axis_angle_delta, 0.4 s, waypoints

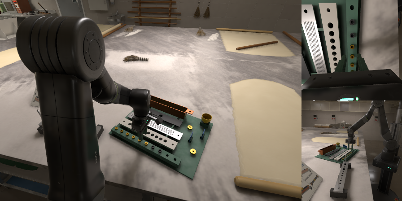R 239 -395 96, 0 0 -100, -27 96 0, 32. Base. Camera -111 -66 677, 53 -59 -61, -74 -67 0

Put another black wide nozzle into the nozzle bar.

position: -9.4 -2.2 -1.4; rotation: -0.03 0.00 -1.00 4.2
base: 0.0 0.0 0.0
